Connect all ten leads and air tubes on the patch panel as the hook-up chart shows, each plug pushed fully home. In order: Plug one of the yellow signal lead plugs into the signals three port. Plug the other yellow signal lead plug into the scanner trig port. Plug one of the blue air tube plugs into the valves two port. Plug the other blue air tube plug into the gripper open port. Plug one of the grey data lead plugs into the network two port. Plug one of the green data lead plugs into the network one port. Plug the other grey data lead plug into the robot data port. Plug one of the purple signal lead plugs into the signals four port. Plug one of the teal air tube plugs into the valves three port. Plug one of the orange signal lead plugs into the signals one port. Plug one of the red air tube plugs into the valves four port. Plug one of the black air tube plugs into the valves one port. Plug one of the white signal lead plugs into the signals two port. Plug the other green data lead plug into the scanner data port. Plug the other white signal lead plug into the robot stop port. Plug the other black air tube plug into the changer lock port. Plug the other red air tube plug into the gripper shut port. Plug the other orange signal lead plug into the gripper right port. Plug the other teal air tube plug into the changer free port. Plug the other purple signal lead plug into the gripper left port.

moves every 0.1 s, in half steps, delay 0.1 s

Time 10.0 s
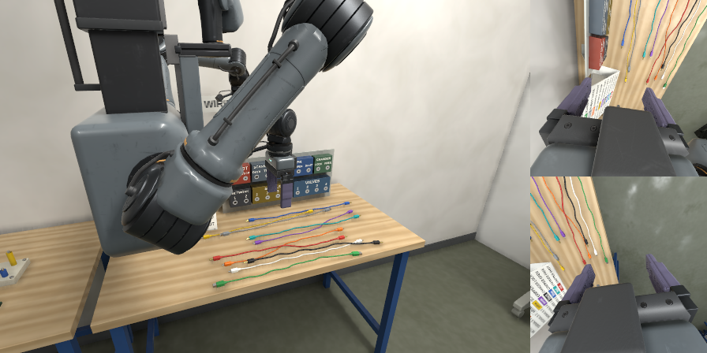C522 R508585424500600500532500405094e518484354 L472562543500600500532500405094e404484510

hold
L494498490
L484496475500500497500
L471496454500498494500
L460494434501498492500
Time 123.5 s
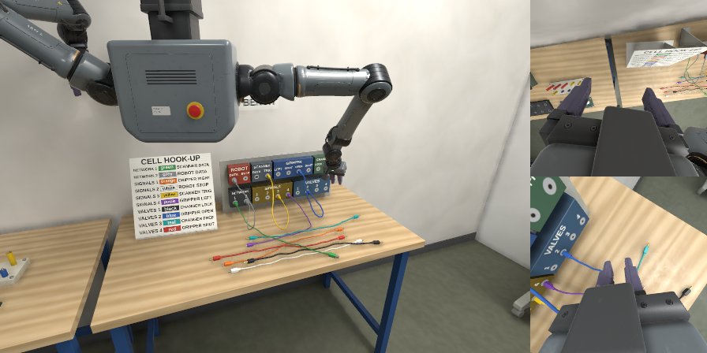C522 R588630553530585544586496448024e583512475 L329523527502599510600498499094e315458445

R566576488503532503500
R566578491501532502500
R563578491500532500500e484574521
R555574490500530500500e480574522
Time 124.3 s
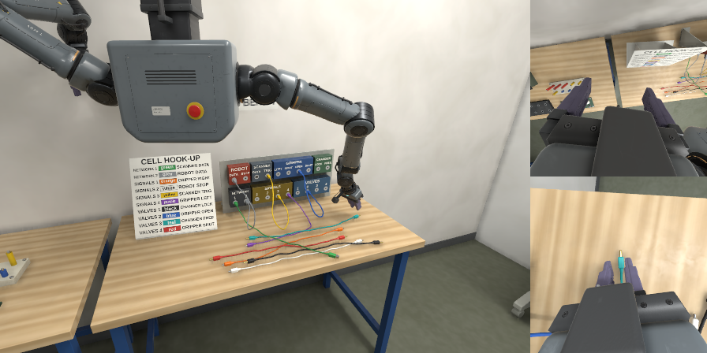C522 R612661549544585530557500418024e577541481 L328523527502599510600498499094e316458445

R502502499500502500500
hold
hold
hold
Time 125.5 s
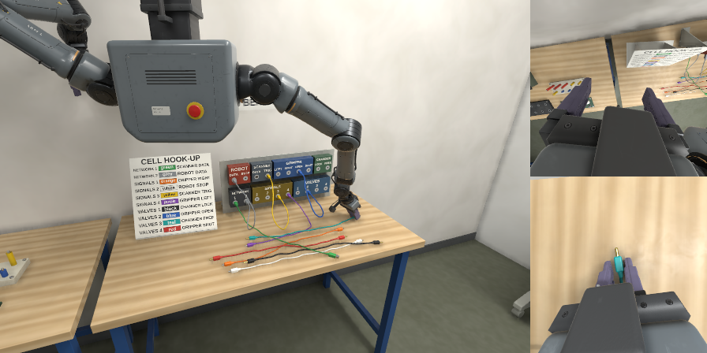C522 R613674549547585526548500412023e570554486 L328523527502599510600498499094e315458445

R500502500500500500476
hold
hold
hold
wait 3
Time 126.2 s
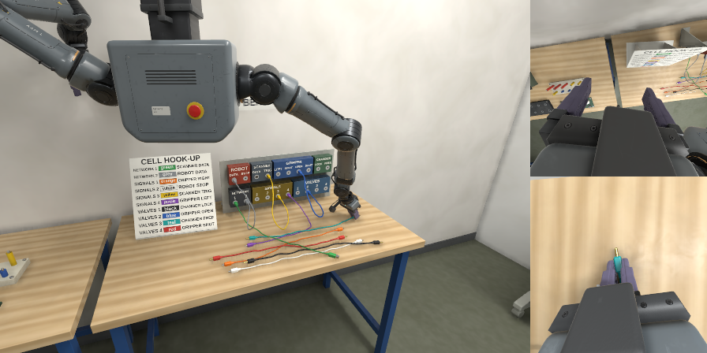C522 R613674549547585526548500412013e570554485 L329523527502599510600498499094e315458445

hold
R506480495500494500500
R511458485500486500500
R528442465500478500500
R538440446498470501500
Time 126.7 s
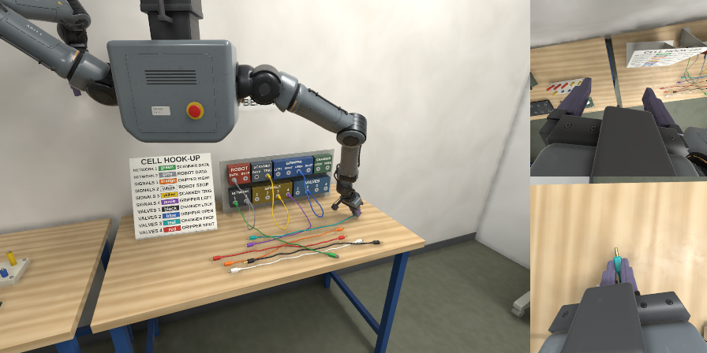C522 R614668547545584529554500416013e573549483 L328523527502599510600498499094e315458445

R548446433498466501500
R554456428501466502500
R551464430501464502500
R543470437500462500500
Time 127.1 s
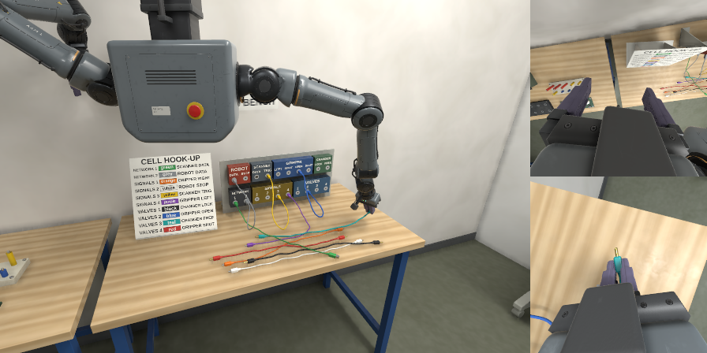C522 R625657532536585539573500432013e581532475 L329523527502599510600498499094e315458445

R525478458500462500500
R504486483500464500500
R479492515502464499500
R458498543502464499500
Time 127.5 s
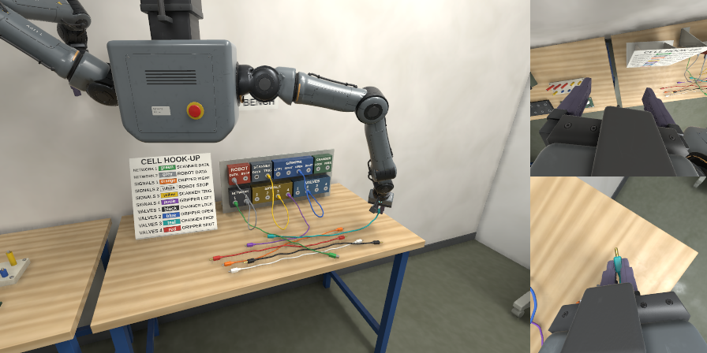C522 R629652525524585547590500456013e582526473 L328523527502599510600498499094e315458445

R446502569500464500500
R443504588498466501500
R449502598501468502500
R454504600501470502500
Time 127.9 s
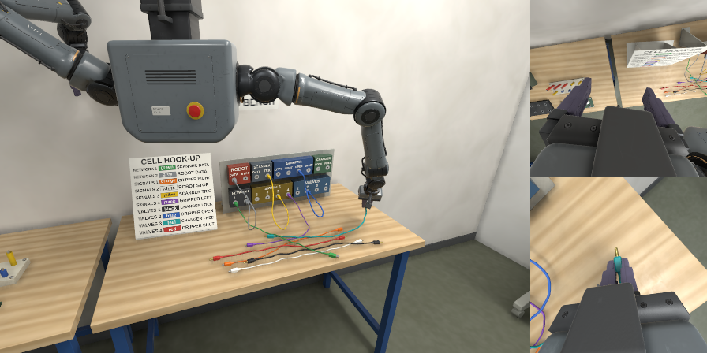C522 R617652542510585553598500482013e581529474 L329523527502599510600498499094e315458445

R456504600500472500500
R455502598500472500500e486534549
R444502592500474500500e485530547
R432504584499474498500e484526543
